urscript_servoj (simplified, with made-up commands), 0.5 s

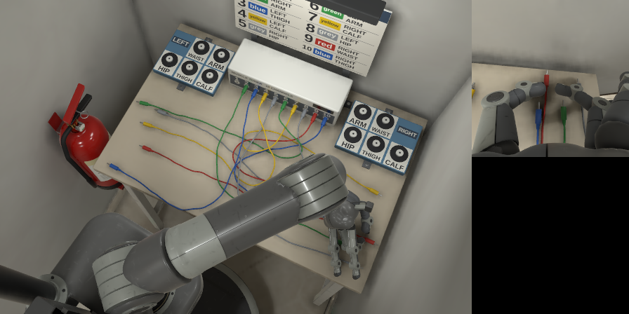R joints 38 66 18 105 94 -68 76, 492 -377 38, -6 -71 -70, -98 -7 16, 15, tips 0 -20 158, 30 124 157, 0 18 160, -30 125 157. Torso joints 946. Base. Camera 61 -271 1470, 29 21 -93, 52 -85 -3
servoj([0.6650, 1.1534, 0.3210, 1.8263, 1.6343, -1.1888, 1.3310])
rq_move(230)
set_thumb([0.000, -0.020, 0.158])
set_index([0.030, 0.124, 0.157])
set_middle([0.000, 0.018, 0.160])
set_ring([-0.030, 0.125, 0.157])
set_torso([0.946])
set_base([0.000, 0.000, 0.0000])

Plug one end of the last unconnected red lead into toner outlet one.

servoj([0.6777, 1.2213, 0.3078, 1.7638, 1.5888, -1.1730, 1.3295])
rq_move(243)
set_thumb([0.000, -0.016, 0.158])
set_middle([0.000, 0.014, 0.160])
set_ring([-0.030, 0.124, 0.157])
set_base([0.000, 0.000, -0.0002])
